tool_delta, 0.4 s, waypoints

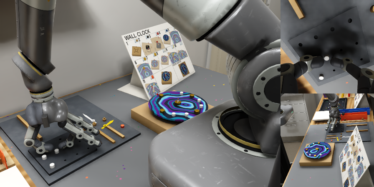R -258 499 631, 5 100 1, 96 -5 27, 13, tips 0 -19 158, 30 125 157, 0 17 160, -30 123 158. Base. Camera 529, 0 44 90, 100 1 0

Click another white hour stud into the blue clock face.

R501500505500500500498t500502500i500500500m500498500r500502498 B500500500
